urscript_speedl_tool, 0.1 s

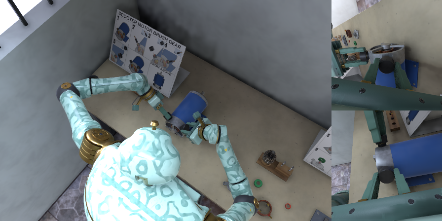R 25 1241 526, -56 70 44, 60 -2 80, 33. L -66 1239 594, 56 71 -43, -32 67 67, 33. Base. Camera 2143, -5 89 44, 100 6 0

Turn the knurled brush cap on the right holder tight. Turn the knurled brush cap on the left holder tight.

speedl(in_tool([0.000, 0.000, 0.000, 0.03, -0.02, -0.85]), a=5) # right
rq_move(144) # right
speedl(in_tool([0.000, 0.000, 0.000, 0.00, -0.02, -0.97]), a=5) # left
rq_move(155) # left
set_base([0.000, 0.000, 0.00])
